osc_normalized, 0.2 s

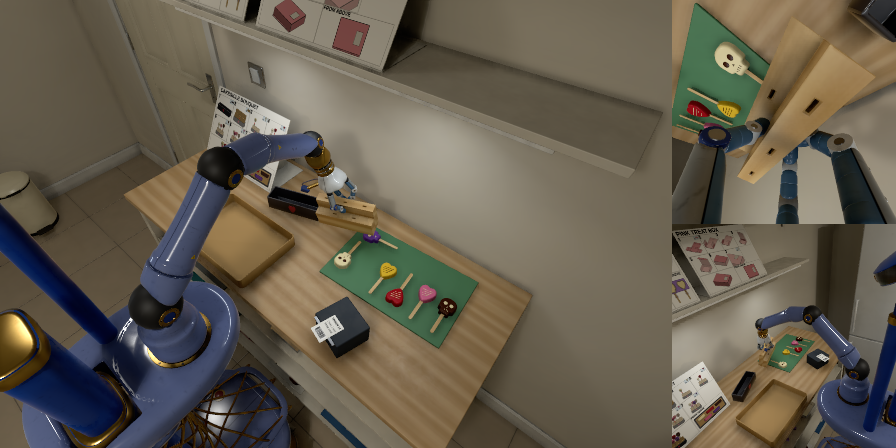R 676 -42 175, 26 -31 -91, 94 30 16, 19, tips 0 -26 147, 6 12 141, -5 12 141. Base. Camera -3 -594 1026, 51 45 -74, 65 -76 -1

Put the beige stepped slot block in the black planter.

[0.000, 0.000, 0.000, 0.000, 0.000, 0.000, 0.94, 0.000, 0.000, 0.000, 0.000, 0.000, 0.000, 0.000, 0.000, 0.000, 0.000, 0.292, 0.000]
